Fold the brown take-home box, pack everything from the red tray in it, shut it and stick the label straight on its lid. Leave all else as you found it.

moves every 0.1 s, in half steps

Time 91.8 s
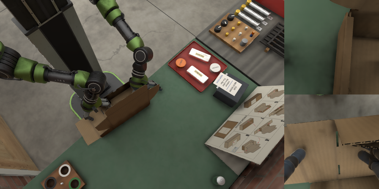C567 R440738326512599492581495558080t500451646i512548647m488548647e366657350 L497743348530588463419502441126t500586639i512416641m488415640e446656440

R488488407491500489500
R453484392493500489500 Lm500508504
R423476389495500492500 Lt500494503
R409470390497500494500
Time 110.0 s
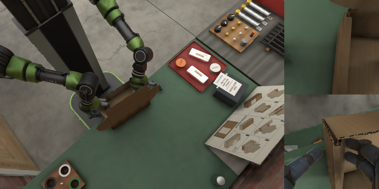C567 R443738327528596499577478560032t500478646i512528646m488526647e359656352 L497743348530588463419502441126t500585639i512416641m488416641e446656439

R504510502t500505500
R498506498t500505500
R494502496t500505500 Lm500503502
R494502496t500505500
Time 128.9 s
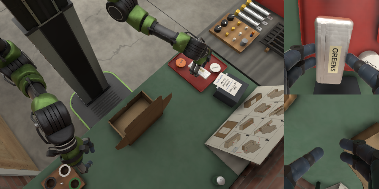C567 R447683269515599495484507598024t500479645i512520646m488520646e379658348 L564727379510599491570500571041t500528645i512470646m488471646e473656416

L445446465
L418432453
L388436449
L364450451500502502500
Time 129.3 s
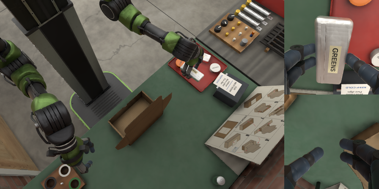C567 R447683269515599495484507598024t500479645i512520646m488520646e379658348 L550717371511599491570499571041t500528645i512470646m488471646e466657418

L347468451
L344482449
L351492432498502502500
L361498412
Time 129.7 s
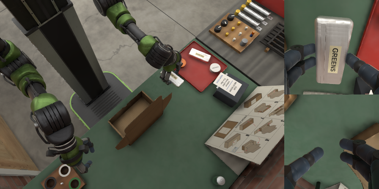C567 R447683269515599495484507598024t500479645i512520646m488520646e379658348 L525714361511599490571499571041t500528645i512470646m488471646e458658425

L372500393
L377502380
L380504374
L380506372498502500500
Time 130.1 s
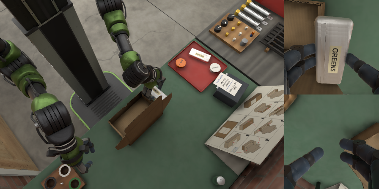C567 R447683269515599495484507598024t500479645i512520646m488520646e379658347 L505715341510599490571500570041t500528645i512470646m488471646e460657418

L378508374492502495500
L380510378489500491500
L387522386
L400538399496500500500
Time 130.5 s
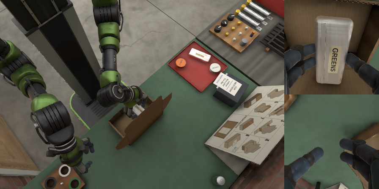C567 R447683269515599495484507598024t500479645i512520646m488520646e379658348 L486717321515598486571499570041t500528645i512470646m488471646e460655404

L428566424503500506500
L456586450509500511500
L478596476
L491590493
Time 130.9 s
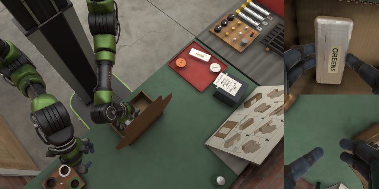C567 R447684268515599495484507598024t500479645i512520646m488520646e379658348 L479732312511599490571499570041t500528645i512470646m488471646e458650389

L498570502
L500550504
L500528504
L500514502
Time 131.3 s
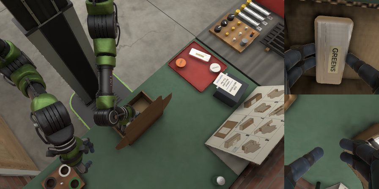C567 R447683269515599495484507598024t500479645i512520646m488520646e379658348 L478740312510599490571500570041t500528645i512470646m488471646e458648384

hold
hold
L500500502
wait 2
Lt500493499i500507499m500507499
Lt500501500i500500501m500500501
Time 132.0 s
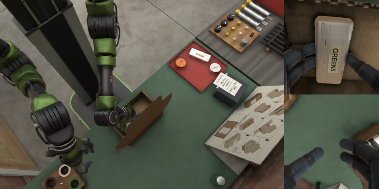C567 R447683269515599495484507598024t500479645i512520646m488520646e379658348 L478740312510599490571500570041t500528645i512470646m488471646e459648383

L500498502t500501500i500498500m500498500
Lt500502500i500497500m500497500
Lt500502500i500496500m500496500
Lt500508500i500492500m500492500
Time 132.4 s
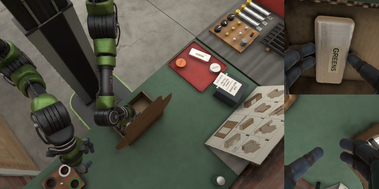C567 R447684269515599495484507598024t500479645i512520646m488520646e379658348 L478740312510599490571500570048t500532645i512468646m488467647e459648383

Lt500513500i500486500m500490500
Lt500510500i500486500
Li500488500
Li500494500
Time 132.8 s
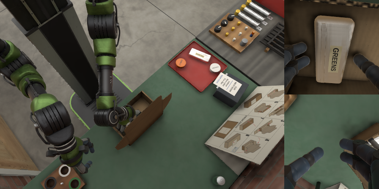C567 R447683269515599495484507598024t500479645i512520646m488520646e379658348 L478740312510599490571500570070t500543645i512453646m488458647e459648383

L500492504i500499500
L500478504
L500456504i500503500
L502428504i500505500
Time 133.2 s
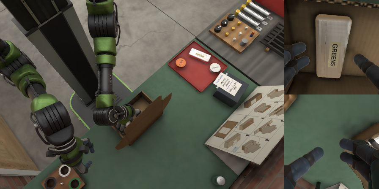C567 R447684269515599495484507598024t500479645i512520646m488520646e379658348 L478736312510599490571500570070t500543645i512454646m488458647e458649385

L505406510498500498500
L514392521494500496500
L533402543493500493500
L559424569493500493500
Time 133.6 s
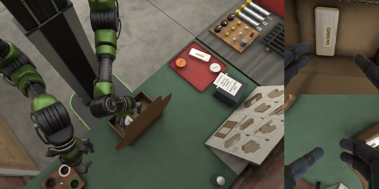C567 R447684269515599495484507598024t500479645i512520646m488520646e379658348 L481720316512598487571500570068t500543645i512457646m488458647e459653395

L584452597498500496500
L605472619504500502500
L616486630507500507500
L619492634507500507500
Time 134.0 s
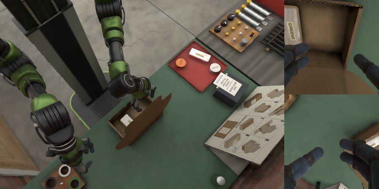C567 R447683269515599495484507598024t500479645i512520646m488520646e379658348 L498715335511599488572501570068t500543645i512457646m488458647e460657411

L621494634
L624494633
L626496629
L632498621
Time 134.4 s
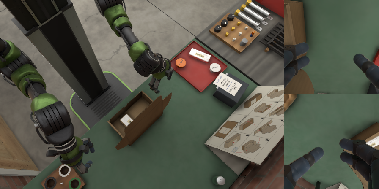C567 R447683269515599495484507598024t500479645i512520646m488520646e379658348 L519714356509599489572501570068t500543645i512457646m488458647e458658424

L640498608
R500500502 L651500597
L658500585
L662502582
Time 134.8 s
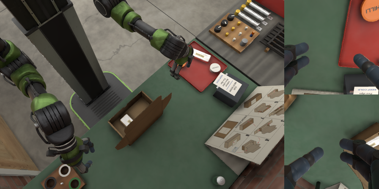C567 R447684269515599495484507598024t500479645i512520646m488520646e379658348 L544714372509599489572501570068t500543645i512457646m488458647e460658423

L662506578
L662514578
L654524575
L645534570
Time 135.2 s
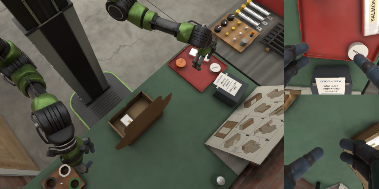C567 R447684269515599495484507598024t500479645i512520646m488520646e379658348 L570717385509599489572501570068t500543645i512457646m488458647e473656417

L620536558
L585528541
L550518524
L523508512
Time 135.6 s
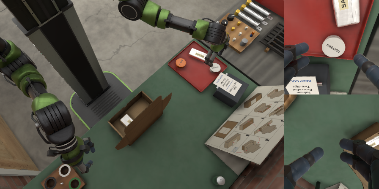C567 R448684269515599495484507598024t500479645i512520646m488520646e379658348 L584722391509599489572501570068t500543645i512457646m488458647e485653415

hold
hold
hold
hold
L504516496
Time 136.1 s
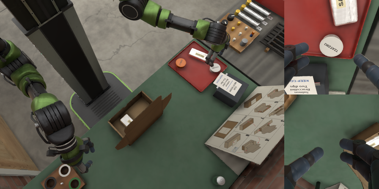C567 R447684269515599495484507598024t500479645i512520646m488520646e379658348 L585722392510599490572500570068t500543645i512457646m488458647e486653415

L511536491
L517562483
L522576480
L517574485
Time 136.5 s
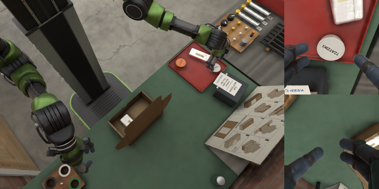C567 R447684269515599495484507598024t500479645i512520646m488520646e379658348 L587731390510599490572500570068t500543645i512457646m488458647e492650412

L509560491
L502538498
L498520500
hold
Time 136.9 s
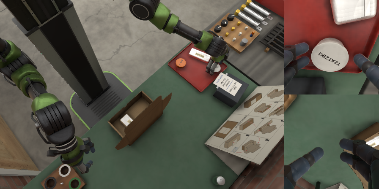C567 R448684269515599495484507598024t500479645i512520646m488520646e379658348 L589739388510599490572500570068t500543645i512457646m488458647e497648410

hold
hold
hold
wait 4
Lt500495500i500505500m500505500
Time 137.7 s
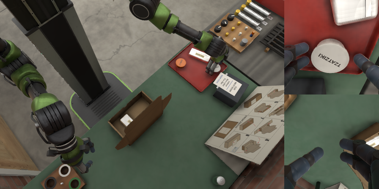C567 R447684269515599495484507598024t500479645i512520646m488520646e379658348 L589739388510599490572500570068t500543645i512457646m488458647e497648410

hold
Lt500495500i500505500m500505500
Lt500495500i500505500m500505500
Lt500495500i500505500m500505500
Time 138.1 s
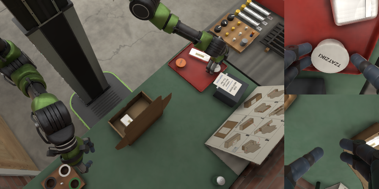C567 R447684269515599495484507598024t500479645i512520646m488520646e379658348 L589739388510599490572500570057t500537645i512463647m488463647e497648410

Lt500495500i500505500m500505500
Lt500495500i500505500m500505500
Lt500495500i500505500m500505500
Lt500499500i500505500m500501500
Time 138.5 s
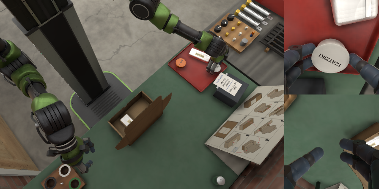C567 R447684269515599495484507598024t500479645i512520646m488520646e379658348 L589739388510599490572500570047t500532645i512468647m488468647e497648410

Li500501500m500501500
Lt500493499i500504499m500506499
Lt500486497i500508498m500510498
Lt500482495i500512497m500514497
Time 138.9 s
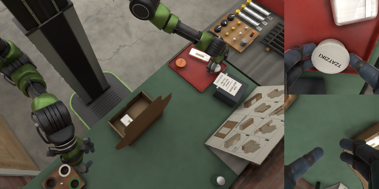C567 R447684269515599495484507598024t500479645i512520646m488520646e379658348 L589739388510599490572500570044t500530645i512469646m488469647e497648410

Li500512497
Li500514497m500515497
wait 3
L498494502
L498490500
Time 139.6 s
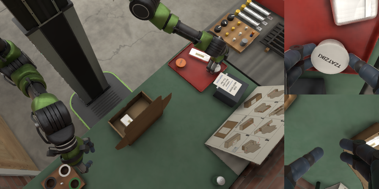C567 R447684269515599495484507598024t500479645i512520646m488520646e379658348 L589739388510599490572500570043t500529645i512469646m488469647e497648410

L498474500
L498450500
L496436502
L496436502
